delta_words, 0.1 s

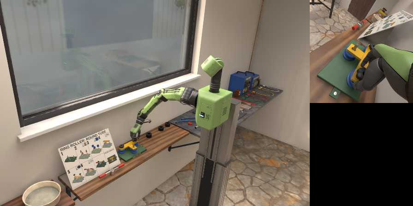R -113 1152 1841, 0 100 -1, -61 0 -79, 31, tips 15 15 124, 15 79 125, 6 43 74, -10 41 66. Base. Camera 1243, 2 40 92, 100 -5 0

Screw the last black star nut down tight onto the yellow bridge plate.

R left 8 away 5 tipaway 1 cw 2 tipleft 1 close 1t500500500i500500500m500500500r500500500 B500500500
